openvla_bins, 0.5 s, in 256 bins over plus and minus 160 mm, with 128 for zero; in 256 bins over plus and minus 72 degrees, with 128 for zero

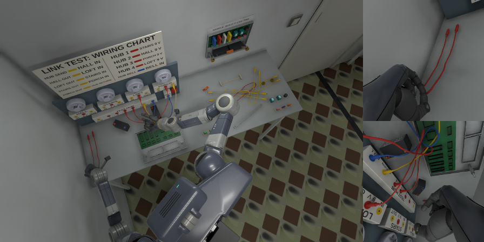R -222 -22 1334, -87 -45 20, -10 56 82, 16, tips 15 25 124, 15 69 125, 6 43 74, -10 40 66, -22 39 59. L -519 308 1407, 3 35 93, 91 38 -17, 0, tips 17 -39 107, 19 -52 108, 6 -44 63, -10 -42 56, -22 -42 51. Base. Camera 1474, -3 -36 -93

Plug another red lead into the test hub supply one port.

128 128 128 128 128 128 42 128 128 128 128 128 128 128 128 128 128 128 128 128 128 128 126 113 115 128 125 121 1 128 128 128 128 128 128 128 128 128 128 127 127 128 128 128 128 128 128
